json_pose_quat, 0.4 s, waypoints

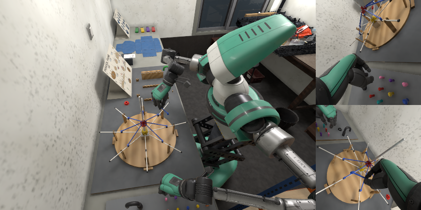R 412 -28 228, 0 0 -100, 87 49 0, 0, tips 15 40 125, 16 54 126, 6 44 68, -10 41 62, -22 40 56. L 441 357 118, 20 17 -97, -64 77 0, 5, tips 15 -32 125, 15 -61 126, 7 -44 74, -10 -40 66, -21 -39 60. Base. Camera 494 516 826, -8 -68 -73, -99 14 -2
{"right": {"position": [0.412, -0.028, 0.228], "rotation": [0.002, 0.507, 0.862, -0.001], "gripper": 0.000, "thumb": [0.015, 0.040, 0.125], "index": [0.016, 0.054, 0.126], "middle": [0.006, 0.044, 0.068], "ring": [-0.010, 0.041, 0.062], "little": [-0.022, 0.040, 0.056]}, "left": {"position": [0.441, 0.357, 0.118], "rotation": [0.124, -0.335, 0.933, 0.045], "gripper": 0.005, "thumb": [0.015, -0.032, 0.125], "index": [0.015, -0.061, 0.126], "middle": [0.007, -0.044, 0.074], "ring": [-0.010, -0.040, 0.066], "little": [-0.021, -0.039, 0.060]}, "base": [0.000, 0.000, 0.000]}

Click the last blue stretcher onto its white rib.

{"right": {"position": [0.469, 0.085, 0.198], "rotation": [0.142, 0.655, 0.740, -0.064], "thumb": [0.016, 0.046, 0.124], "index": [0.017, 0.048, 0.124], "little": [-0.021, 0.040, 0.055]}, "left": {"position": [0.441, 0.358, 0.118], "gripper": 0.006, "middle": [0.007, -0.044, 0.073], "little": [-0.021, -0.039, 0.059]}}
